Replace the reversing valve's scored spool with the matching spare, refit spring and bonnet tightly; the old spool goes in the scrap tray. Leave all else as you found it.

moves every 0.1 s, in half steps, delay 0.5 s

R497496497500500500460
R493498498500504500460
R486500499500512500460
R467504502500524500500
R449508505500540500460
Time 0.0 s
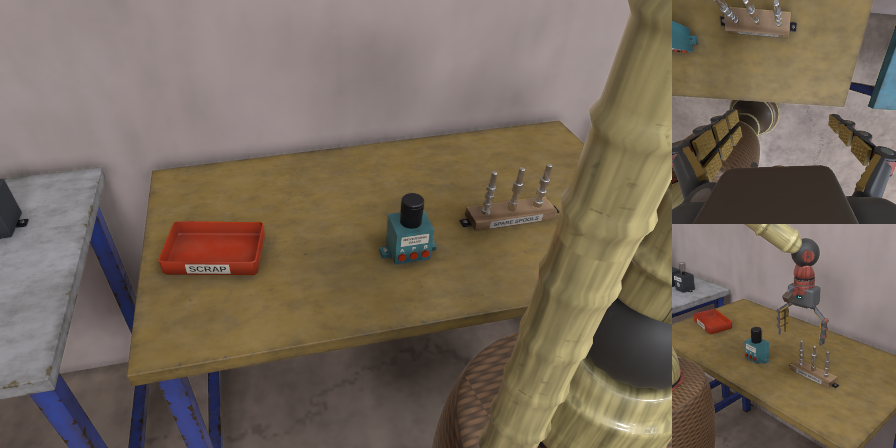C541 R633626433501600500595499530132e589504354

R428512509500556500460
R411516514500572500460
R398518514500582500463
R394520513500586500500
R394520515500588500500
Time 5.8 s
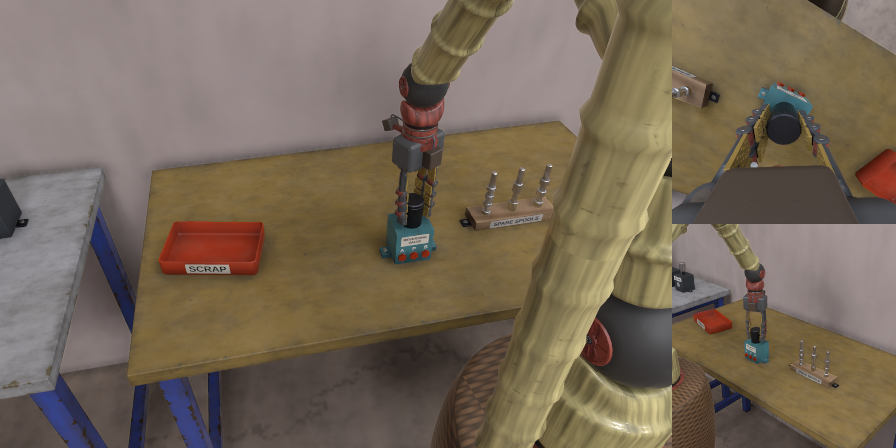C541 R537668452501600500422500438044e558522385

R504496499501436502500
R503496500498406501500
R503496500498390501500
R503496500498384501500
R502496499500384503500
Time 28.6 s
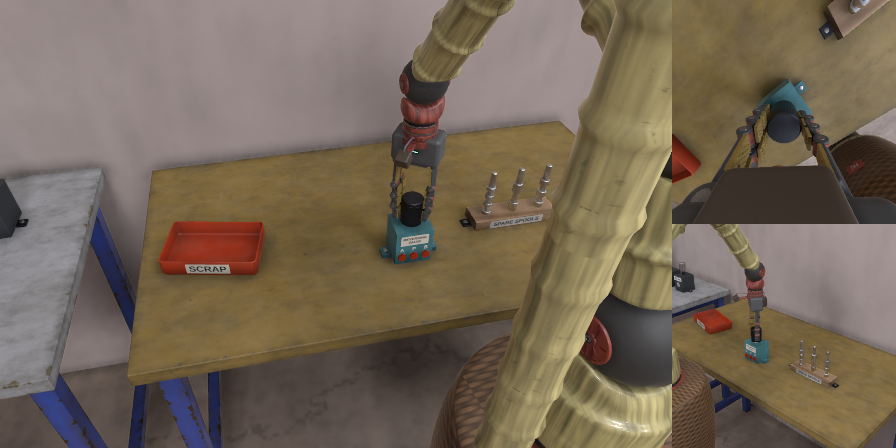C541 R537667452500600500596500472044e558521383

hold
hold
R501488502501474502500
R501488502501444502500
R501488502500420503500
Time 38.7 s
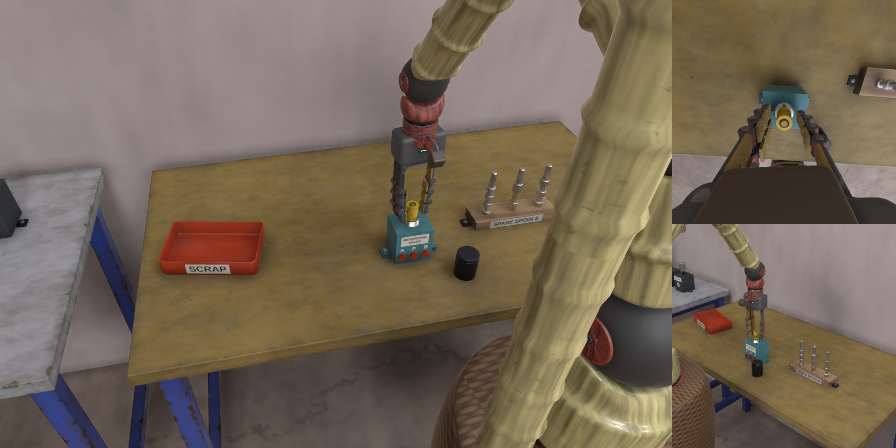C541 R537666452500600500595500531041e558521384

hold
hold
hold
hold
R503484500
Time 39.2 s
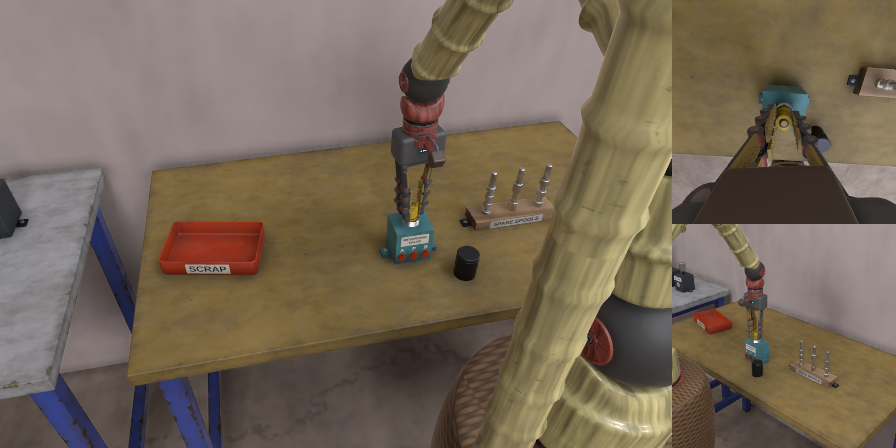C541 R537666452500600500595500531023e558521384

R503468500
R502448499
R502436496
R504430489
R506440476
R509474447
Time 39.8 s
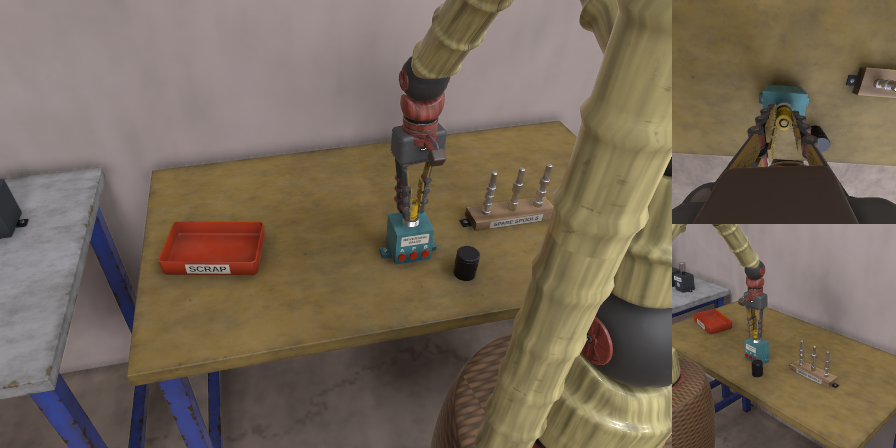C541 R537665453500600500595500531023e558520384

R511512419
R514538403
R515548405
R514564422
R511576443
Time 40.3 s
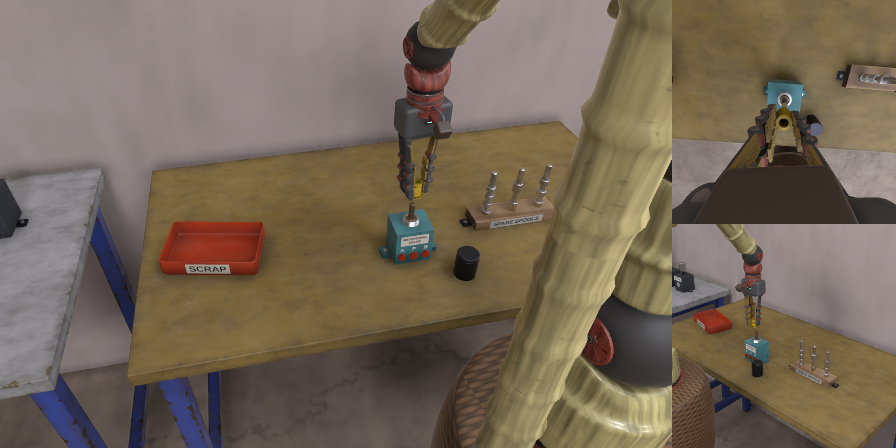C541 R537650447500600500595500531023e561512371

R508584467
R504586483
R502582493
R503574497
R503554497
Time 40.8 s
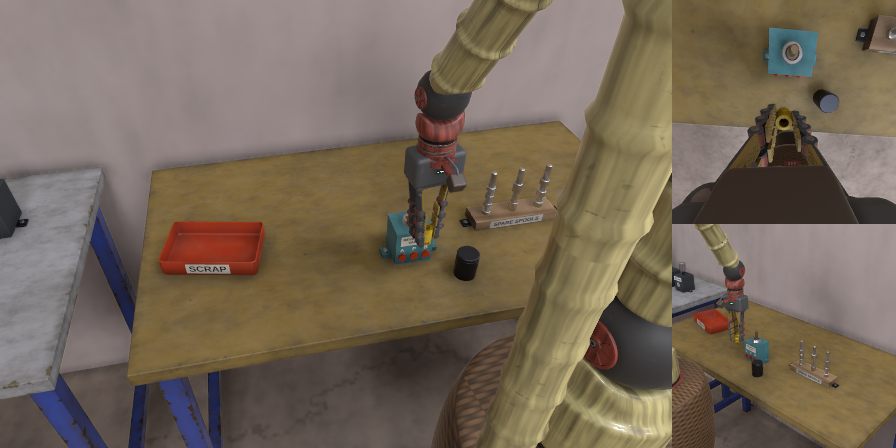C541 R540665425500600500595500531023e561513367

R503536497
R502522499
R502516499
hold
R503500500
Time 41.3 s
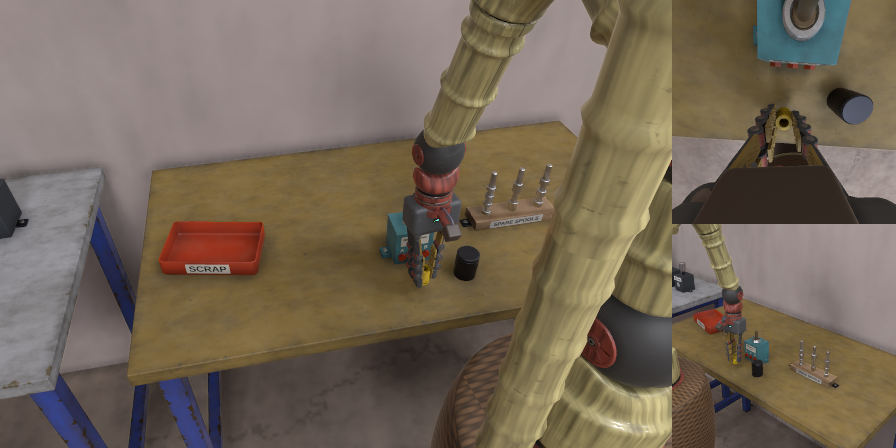C541 R540687423500600499595500531023e556524381

hold
hold
R502498499500500500515
hold
hold
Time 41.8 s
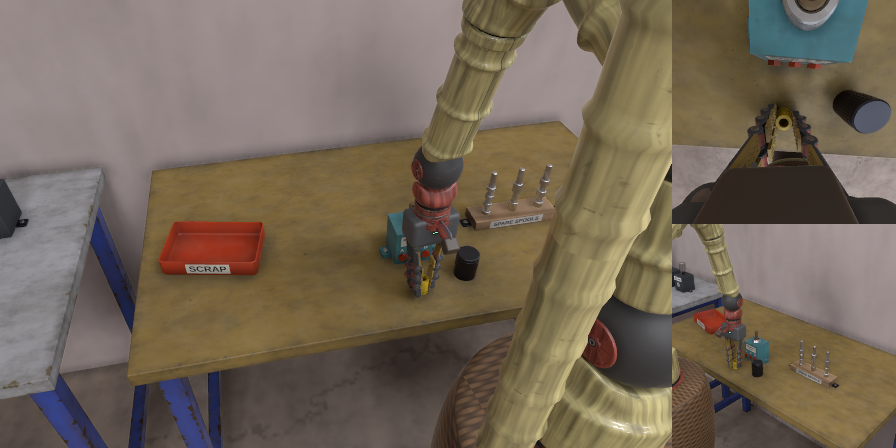C541 R540691423500600500595500531023e555526383

hold
hold
R504498499
hold
hold
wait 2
